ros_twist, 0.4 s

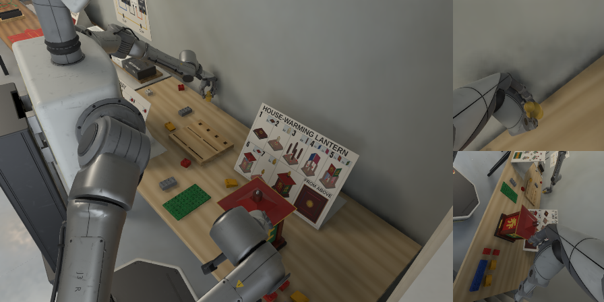R 288 -430 334, 42 -31 -85, 37 92 -15, 104, tips 9 -10 133, 25 112 135, 7 113 135, -11 113 131. L 690 552 74, -5 1 -100, -99 -9 5, 21, tips 14 -25 134, 26 -66 136, 6 -57 132, -11 -46 61. Base. Camera -26 -752 1031, 40 63 -67, 85 -53 1

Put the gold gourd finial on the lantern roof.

right_twist: {linear: {x: 0.001, y: -0.001, z: -0.001}, angular: {x: 0.00, y: 0.00, z: 0.00}}
right_gripper: {position: 0.104}
right_thumb: {thumb_x: 0.000, thumb_y: 0.000, thumb_z: 0.000}
right_index: {index_x: 0.000, index_y: 0.000, index_z: 0.000}
right_middle: {middle_x: 0.000, middle_y: 0.000, middle_z: 0.000}
right_ring: {ring_x: 0.000, ring_y: 0.000, ring_z: 0.000}
left_twist: {linear: {x: -0.038, y: -0.131, z: 0.181}, angular: {x: -0.01, y: -0.01, z: -0.26}}
left_gripper: {position: 0.006}
left_thumb: {thumb_x: -0.001, thumb_y: 0.002, thumb_z: 0.001}
left_index: {index_x: -0.001, index_y: 0.002, index_z: -0.003}
left_middle: {middle_x: 0.000, middle_y: 0.002, middle_z: -0.002}
left_ring: {ring_x: 0.000, ring_y: 0.000, ring_z: 0.000}
cmd_vel: {linear: {x: 0.000, y: 0.000}, angular: {z: -0.002}}
